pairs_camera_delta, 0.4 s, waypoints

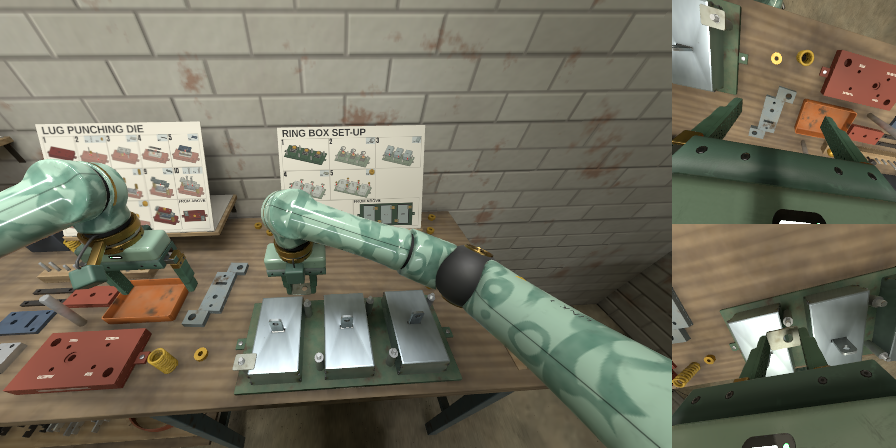R -76 140 507, 0 75 66, 100 -3 4, 41. L -337 116 435, -1 76 65, -100 3 -5, 110. Base. Camera 570, 0 -76 -65

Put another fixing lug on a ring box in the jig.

R: position x=+1 y=+21 z=+19 rotation rx=-0.2 ry=+0.0 rz=+0.1 grip=-10 | L: position x=+0 y=+0 z=+0 | base forward=+0 left=+0 turn_left=+0.0
